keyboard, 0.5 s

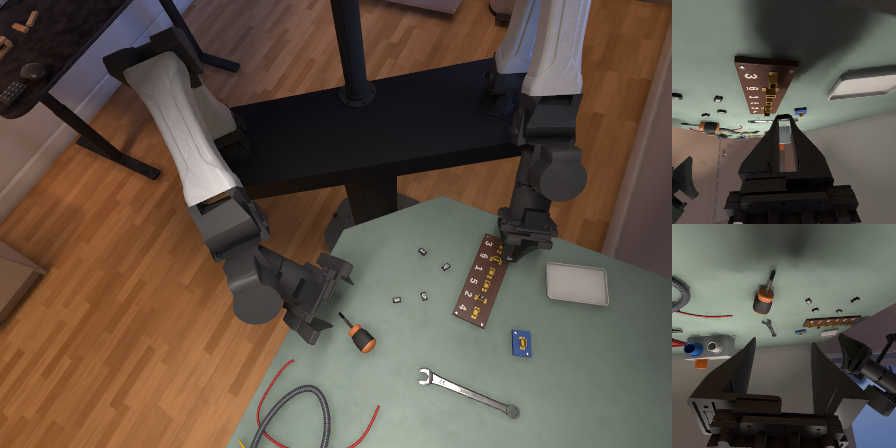R -96 623 131, 69 68 -26, 48 -16 86, 75. L 213 682 219, -16 68 -71, 98 0 -22, 15. Camera 738, -14 90 40, 99 16 0

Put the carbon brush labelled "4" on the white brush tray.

L> d97 s35 k1 q4 j1 x2
